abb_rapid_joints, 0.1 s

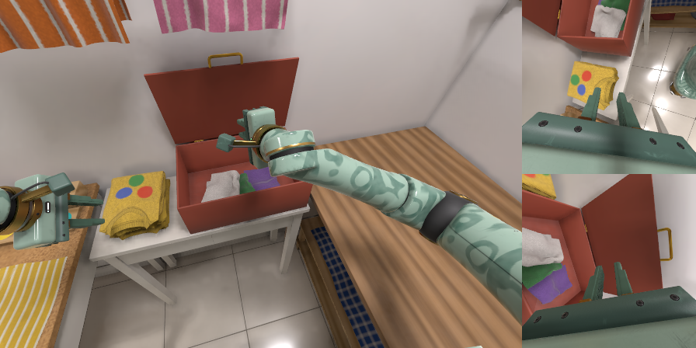R joints 59 23 -63 115 29 -82 -7, 571 -8 324, 86 34 -38, 38 7 92, 20. L joints 110 86 -117 134 80 -59 -13, 423 312 245, 48 -22 -85, -88 -15 -45, 30. Torso joints 326. Base. Head -6 49. Camera 148 -7 640, 66 -7 -75, -10 -100 0
T_ROB_R: MoveAbsJ [58.6,23.1,-62.7,114.8,29.0,-82.4,-7.0], vmax, fine, tool0;
T_ROB_R: g_MoveTo 20.0;
T_ROB_L: MoveAbsJ [109.5,85.9,-117.0,134.0,79.8,-58.7,-12.7], vmax, fine, tool0;
T_ROB_L: g_MoveTo 29.8;
Set_torso [326.4];
Set_base [0.0,0.0,0.0];
Set_head [-5.6,48.6];

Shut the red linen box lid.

T_ROB_R: MoveAbsJ [59.8,23.1,-63.1,112.4,19.6,-75.0,-8.2], vmax, fine, tool0;
T_ROB_L: MoveAbsJ [109.5,85.9,-117.0,134.0,79.8,-58.7,-12.8], vmax, fine, tool0;
Set_base [-0.2,0.0,0.0];
